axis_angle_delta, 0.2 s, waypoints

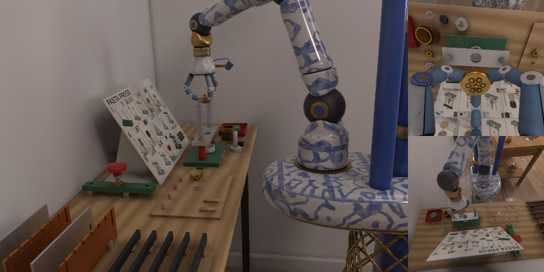R 432 -210 1003, 1 0 -100, 48 88 0, 41, tips 0 -30 135, 26 14 133, -23 13 133. Base. Camera 207 1108 1273, 17 -94 -29, -99 -16 -5

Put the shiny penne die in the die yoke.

position: 0.1 0.0 -5.2; rotation: 0.00 0.03 -1.00 2.3; gripper: 2.7; thumb: 0.0 1.2 -0.6; index: -1.3 -1.0 -0.7; middle: 1.0 -0.7 -0.6
base: 0.0 0.0 0.0
